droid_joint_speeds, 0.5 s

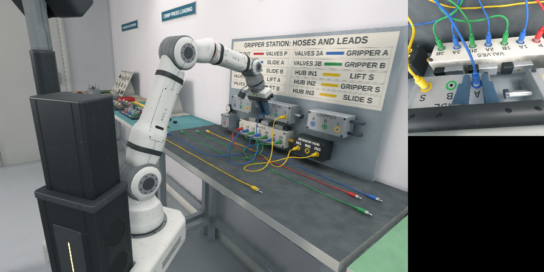R joints 27 18 85 -5 48 10, 618 -306 184, 40 -28 -87, 57 82 0, 20. Torso joints 345. Base. Camera -528 -422 408, 90 32 -30, 34 -94 2

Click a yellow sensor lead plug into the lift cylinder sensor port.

[-0.02, -0.16, 0.14, 0.04, 0.01, -0.07, 0.81, 0.000, 0.000, 0.000, 0.000]
